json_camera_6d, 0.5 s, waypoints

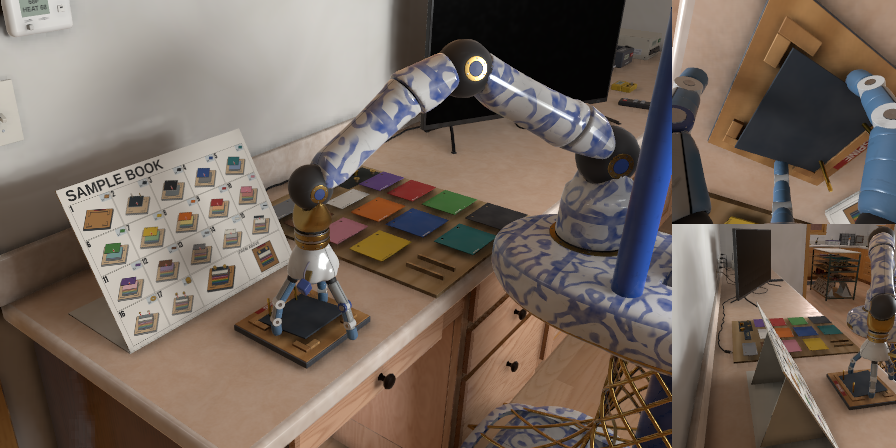R -38 166 1225, 2 90 43, -79 -25 55, 134, tips 0 -82 147, 64 33 148, -63 32 149. Base. Camera 1492, 1 -89 -45
{"arm": {"position": [-0.038, 0.166, 1.225], "rotation": [-0.609, 0.352, -0.711, -0.793, -0.253, 0.554], "gripper": 0.134, "thumb": [0.000, -0.082, 0.147], "index": [0.064, 0.033, 0.148], "middle": [-0.063, 0.032, 0.149]}, "base": [0.000, 0.000, 0.000]}

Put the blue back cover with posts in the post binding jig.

{"arm": {"position": [-0.037, 0.155, 1.220], "rotation": [-0.608, 0.352, -0.711, -0.794, -0.254, 0.553], "gripper": 0.139, "thumb": [0.000, -0.083, 0.147], "index": [0.067, 0.035, 0.149], "middle": [-0.066, 0.035, 0.149]}, "base": [0.000, 0.000, 0.000]}
